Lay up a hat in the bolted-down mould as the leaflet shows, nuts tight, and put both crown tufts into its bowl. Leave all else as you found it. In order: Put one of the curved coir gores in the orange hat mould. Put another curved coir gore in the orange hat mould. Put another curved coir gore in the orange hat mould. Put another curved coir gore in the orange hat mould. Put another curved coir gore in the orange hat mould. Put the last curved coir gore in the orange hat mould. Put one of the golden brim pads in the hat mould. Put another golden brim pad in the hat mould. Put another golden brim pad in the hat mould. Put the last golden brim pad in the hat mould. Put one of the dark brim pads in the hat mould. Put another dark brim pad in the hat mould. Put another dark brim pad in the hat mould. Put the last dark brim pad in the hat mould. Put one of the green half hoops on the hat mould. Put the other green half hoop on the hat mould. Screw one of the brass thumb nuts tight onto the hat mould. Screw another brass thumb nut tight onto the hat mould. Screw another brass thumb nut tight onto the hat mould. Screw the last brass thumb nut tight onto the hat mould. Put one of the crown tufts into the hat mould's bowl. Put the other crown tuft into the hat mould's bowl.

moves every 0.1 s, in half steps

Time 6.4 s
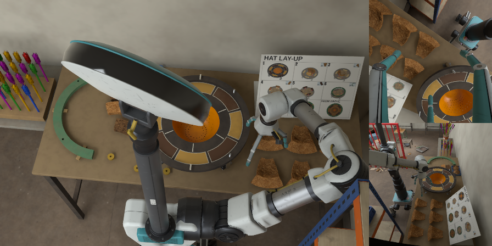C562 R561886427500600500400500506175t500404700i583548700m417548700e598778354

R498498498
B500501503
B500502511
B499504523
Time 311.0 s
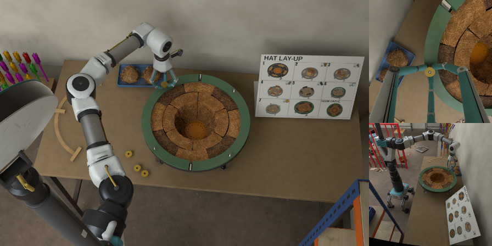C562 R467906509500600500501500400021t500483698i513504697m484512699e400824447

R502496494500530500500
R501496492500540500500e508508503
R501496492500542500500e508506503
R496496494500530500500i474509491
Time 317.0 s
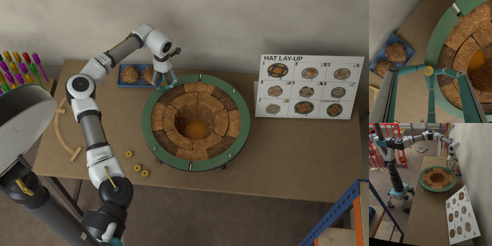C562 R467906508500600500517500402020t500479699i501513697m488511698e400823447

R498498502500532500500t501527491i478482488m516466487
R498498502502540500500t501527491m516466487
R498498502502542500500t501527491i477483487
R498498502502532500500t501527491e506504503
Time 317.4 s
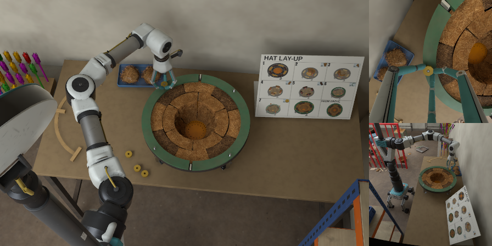C562 R467906508500600500500500400020t500479699i503512698m490512698e400824447

Rt501527491i475484486
R498498504t501527491i474485486
Rt501527490
Rt501527490i473485485
Rt501527491i473485486
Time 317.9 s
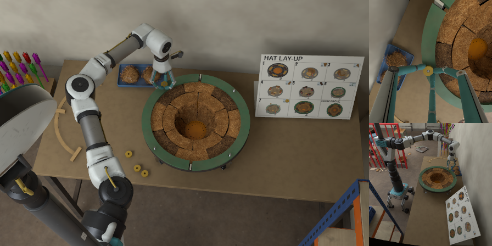C562 R467906508501600500493500400020t500478699i504512698m491512698e400824447

Rt501514496i486492494m510484495
Rt500501500i501499500m500500501
Rt500499500i505499501m499500500
Rt500498500i504498501m497499500
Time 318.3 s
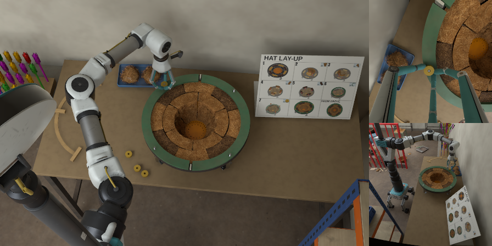C562 R466906508501600500493500400024t500478699i503515698m492516698e400824447

Rt500497500i504498500m496498500
Rt500497500i504498500m496499500
Rt500496500i513501501m491500500
Rt500498500i517502502m489499501
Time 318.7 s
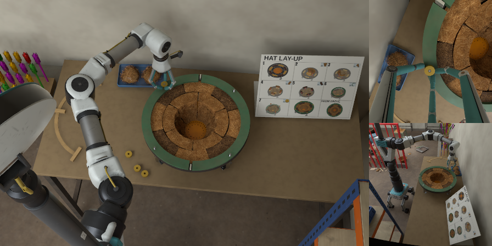C562 R466906509501600500492500400031t500474699i509516698m486515698e400824447

Rt500501500i518498501m492498501
Ri507497501m497498501
R500496496500480500500
R500496496500444500500i497498500
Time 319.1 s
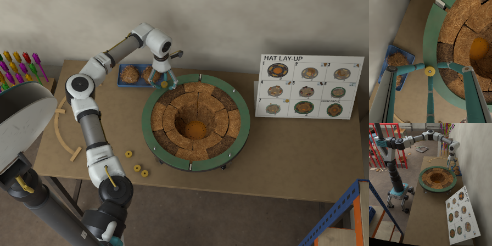C562 R466906509501600500494500400039t500475699i523514700m478513700e400824447

R498496496500410500500
R498496496500392500500i499499500e510490503
R498496496500386500500
R498496496500386500500
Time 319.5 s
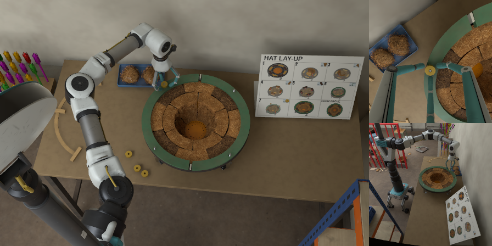C562 R466906509500600500549500413038t500475699i522513700m478513700e400822447

R498498496500404500500t500505500i495497500m505497500
R500498498500438500500t500511500i491495500m510494500e512498505
Rt500504499i495497498m505497498
R502498496500490500500t500506498i490494496m509495497
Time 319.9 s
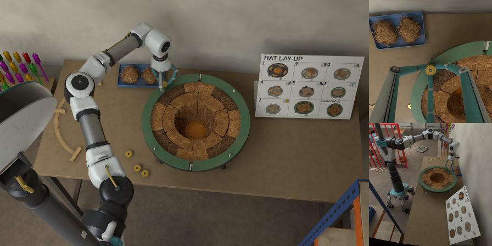C562 R465906509500600500581500441026t500481700i518511700m484509700e400820446

R502498496t500507497i488492495m510495496
Ri490493496m509496497
hold
Ri490493497
hold
Ri490492497
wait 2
R500494494
hold
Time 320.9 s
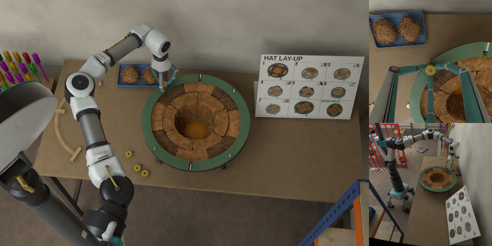C562 R465906509500600500582500442025t500481699i517510699m485508698e400820446

hold
Rt500508497i488491495m509495496
Rt500510497i486490495m511494496
Rt500514495i481488492m516491494
R502496496t500521492i473483487m524486489
R502496496500504500500t500522492i472482487m525486489
R502494496500520500500i472483487m526485488
R502494496500540500500
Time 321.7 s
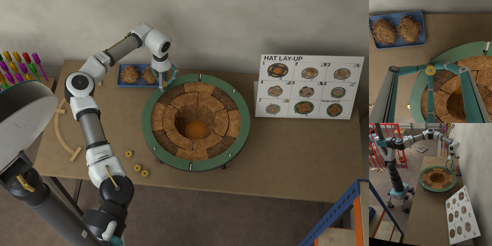C562 R465906509501600500579500439023t500482698i517508699m486509698e399820446

R504494496500554500500i471484487
R504494498500562500500t500514495i478491492m516488493
R504494498500564500500t500516495i474492491m516485493e515508507
R506494498500560500500t500518494i470492489m518481491
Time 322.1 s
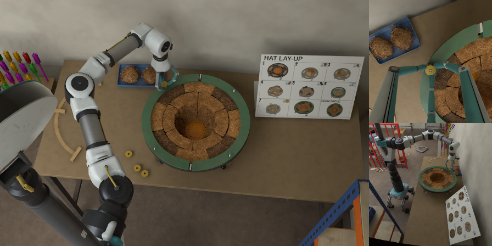C562 R465906509501600500555500417023t500482698i518506699m488512698e399822446

R506494498502542500500t500521492i468490487m520478488
Ri468492487m519475488
Ri468493488m518473489
R506494496500504500500t500520493i467494488m516471489
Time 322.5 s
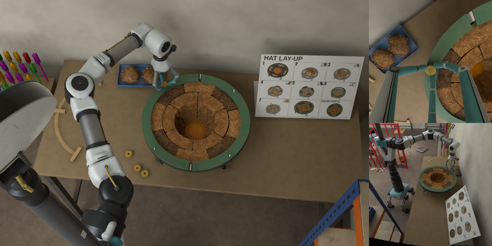C562 R465906509500600500540500408023t500482698i518504698m489514698e400822446

Ri467495488
Ri466496487m515470488
Ri466497487m515469488
R506494498500510500500m514468488
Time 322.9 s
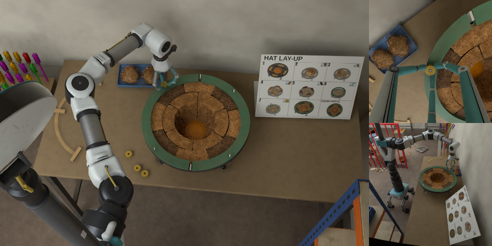C562 R466906509500600500539500408022t500481698i516506698m489513698e400822447

R508494497500522500500
R508494497500534500500i468496488m514466488
R508494497502540500500
R500496496502534500500t501523492i475499491m517466486
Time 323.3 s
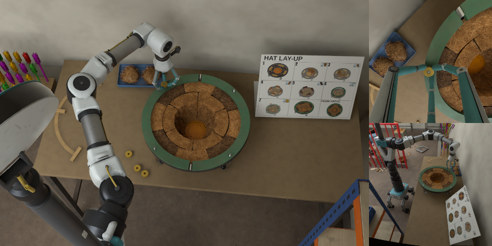C562 R467906509500600500522500402020t500481698i510504697m486513699e401823447

R498496496502522500500i477501492
hold
hold
R498496498500502500500i477503492m517465486
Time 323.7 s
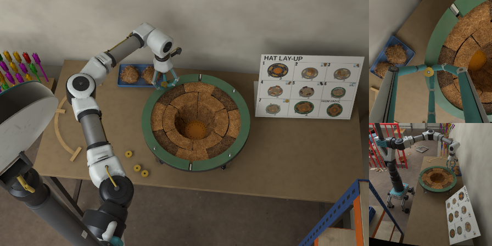C562 R467906509500600500516500401020t500481698i510504697m486513699e400823447

hold
hold
Rt500518494i486497495m518477490
Rt500506498i494501498m505491497
Rt500499500i500501500m499500500
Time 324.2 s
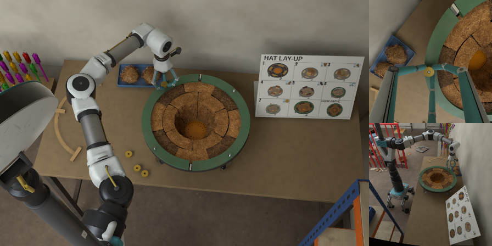C562 R467906509501600500516500401022t500480698i512505697m487515699e400823447

Rt500498500i500501500m498500500
Rt500498500i500501500m497499500
Rt500498500i501502500m497499500
Rt500495500i505505500m493501500
Rt500494501i510509501m491500501
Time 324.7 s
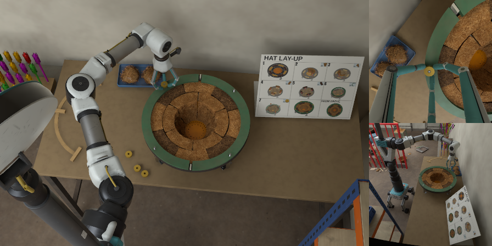C562 R467906509501600500515500401029t500477698i515507698m482515699e400823447

Ri510507501
R502496496t500498501i506504501m497499500
Ri502501501
Rm500499500
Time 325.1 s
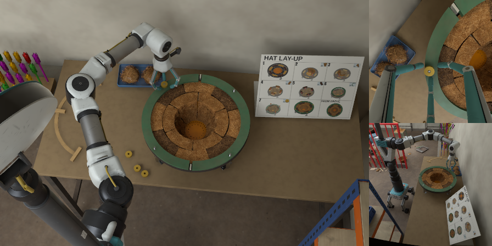C562 R467906509501600500515500401043t500472699i525514699m476515699e400823447

R502494498
R502492498
R500486496
R497468492500498500500
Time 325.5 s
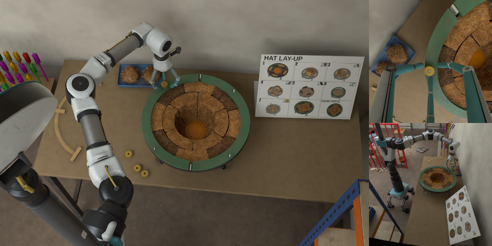C562 R467904509501600500515500401043t500472699i525514699m476514700e400823447

R492450481500490500500
R474450450500468500500e464470479
R453460418500444500500e435466463
R433472387500422500500e409464445
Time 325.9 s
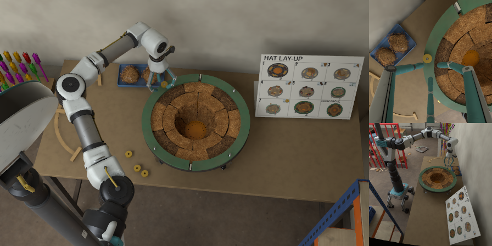C562 R461897500500600501536501407043t500472699i525514699m476514700e393818443

R421478370500410500500e400464432
R418482360498402500500t500499500
R418490356498398500500
R418506358498394500500e406476409
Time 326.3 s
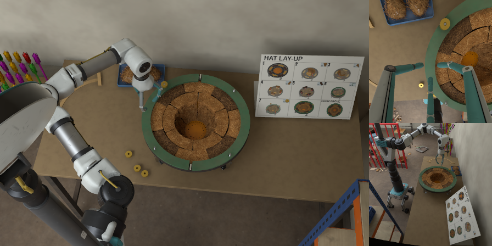C562 R447895477500600502581501441044t500471699i525514699m476514700e375811428

R419526362498392500500e416480409
R423552370496390500500e429488416
R430576379496388498500e442498424
R439600395498392500500e449518442
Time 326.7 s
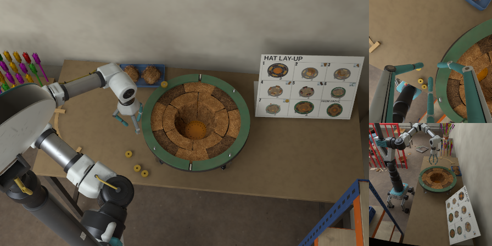C562 R434905455500600501600500502044t500471699i525514699m476514700e361807412

R449612410498398500500e463530461
R458608425498412500500
R467594440498428500500
R476566458500448500500
